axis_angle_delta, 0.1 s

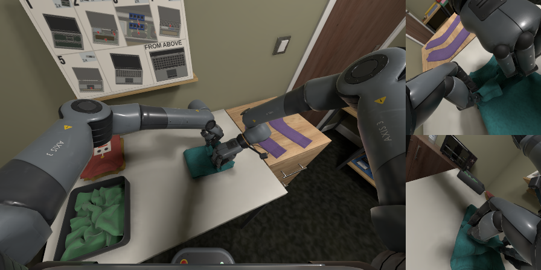R 474 -74 49, -6 27 -96, -24 93 27, 2, tips 16 36 124, 24 54 125, 6 55 126, -13 49 121. L 591 -42 45, -7 23 -97, -29 93 23, 1, tips 16 -31 123, 24 -48 124, 6 -48 125, -13 -48 121. Base. Head 0 49. Camera 129 0 639, 66 0 -75, 0 -100 0

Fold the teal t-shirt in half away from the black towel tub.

right position: -0.1 0.3 -0.5; gripper: 0.0; thumb: 0.7 3.8 -1.9; index: -0.2 -2.1 -1.0; middle: 0.0 -1.4 -0.8; ring: 0.0 -0.2 -0.1
left position: 0.0 0.1 -0.5; gripper: 0.0; thumb: 0.5 -3.5 -1.5; index: -0.2 2.0 -1.0; middle: 0.0 1.1 -0.6; ring: 0.0 0.0 0.0
base: 0.0 0.0 0.0
